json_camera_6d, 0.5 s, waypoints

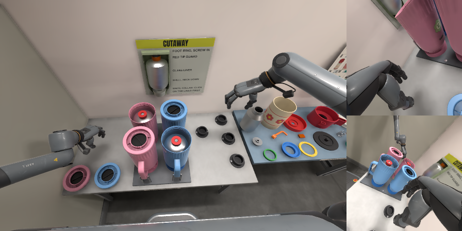R 287 -44 654, 0 61 79, -99 -12 9, 60, tips 17 8 124, 27 85 125, 6 85 125, -13 40 67. L -397 131 772, -13 57 81, -31 75 -58, 49, tips 17 -14 124, 26 -79 125, 6 -79 125, -13 -40 67. Base. Camera 869, 0 -61 -79
{"right": {"position": [0.287, -0.044, 0.654], "rotation": [-0.150, 0.784, -0.602, -0.989, -0.120, 0.090], "gripper": 0.060, "thumb": [0.017, 0.008, 0.124], "index": [0.027, 0.085, 0.125], "middle": [0.006, 0.085, 0.125], "ring": [-0.013, 0.040, 0.067]}, "left": {"position": [-0.397, 0.131, 0.772], "rotation": [0.941, 0.329, -0.085, -0.315, 0.751, -0.580], "gripper": 0.049, "thumb": [0.017, -0.014, 0.124], "index": [0.026, -0.079, 0.125], "middle": [0.006, -0.079, 0.125], "ring": [-0.013, -0.040, 0.067]}, "base": [0.000, 0.000, 0.000]}

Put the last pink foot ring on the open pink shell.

{"right": {"position": [0.287, -0.044, 0.654], "rotation": [-0.150, 0.784, -0.602, -0.989, -0.120, 0.090], "gripper": 0.060, "thumb": [0.017, 0.008, 0.124], "index": [0.027, 0.085, 0.125], "middle": [0.006, 0.085, 0.125], "ring": [-0.013, 0.040, 0.067]}, "left": {"position": [-0.493, 0.200, 0.850], "rotation": [0.996, -0.022, 0.090, 0.071, 0.808, -0.585], "gripper": 0.048, "thumb": [0.017, -0.014, 0.124], "index": [0.027, -0.079, 0.125], "middle": [0.006, -0.078, 0.125], "ring": [-0.013, -0.040, 0.067]}, "base": [0.000, 0.000, 0.000]}
